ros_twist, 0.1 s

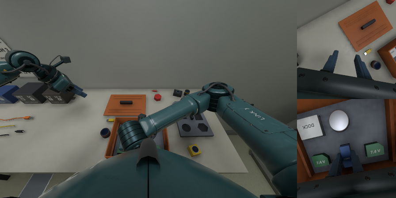R 258 41 44, 18 -1 -98, 0 -100 1, 23. L 476 331 167, 30 -31 -90, -70 -71 1, 43. Base. Head 0 46. Camera 110 0 497, 70 0 -72, 0 -100 0

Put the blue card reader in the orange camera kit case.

right_twist: {linear: {x: -0.001, y: 0.000, z: -0.018}, angular: {x: 0.00, y: 0.00, z: 0.00}}
right_gripper: {position: 0.012}
left_twist: {linear: {x: 0.000, y: 0.000, z: 0.000}, angular: {x: 0.00, y: 0.00, z: 0.00}}
left_gripper: {position: 0.043}
cmd_vel: {linear: {x: 0.000, y: 0.000}, angular: {z: 0.00}}
head: {pan: 0.00, tilt: 0.00}
